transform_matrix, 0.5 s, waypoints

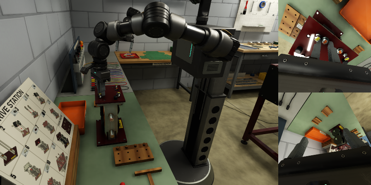R 454 -334 1122, 25 40 -88, -85 53 0, 100. L 648 178 1025, 0 0 -100, 42 -91 0, 20. Camera 667 950 1394, -24 -87 -43, -97 24 4
right matrix: -0.471 -0.845 0.252 0.454 -0.745 0.534 0.400 -0.334 -0.473 0.001 -0.881 1.122; gripper: 0.100
left matrix: 0.910 0.415 -0.001 0.648 0.415 -0.910 0.001 0.178 0.000 -0.001 -1.000 1.025; gripper: 0.020

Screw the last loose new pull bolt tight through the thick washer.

right matrix: -0.472 -0.845 0.252 0.454 -0.745 0.535 0.400 -0.334 -0.473 0.001 -0.881 1.122
left matrix: 0.478 0.878 -0.001 0.651 0.878 -0.478 0.001 0.175 0.001 -0.001 -1.000 1.025
